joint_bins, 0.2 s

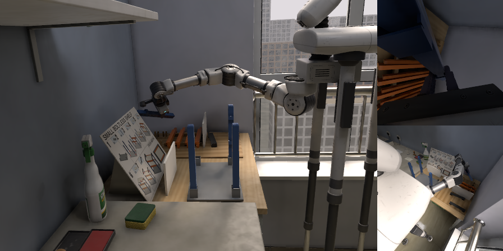R joints 39 108 -106 70 -112 96 -6, 892 -216 178, 13 -71 -69, 51 -55 66, 22. Torso joints 673. Base. Camera 552 1347 579, 12 -95 -28, -99 -11 -5

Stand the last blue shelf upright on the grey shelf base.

133 130 132 140 125 131 163 25 128 128 128 128
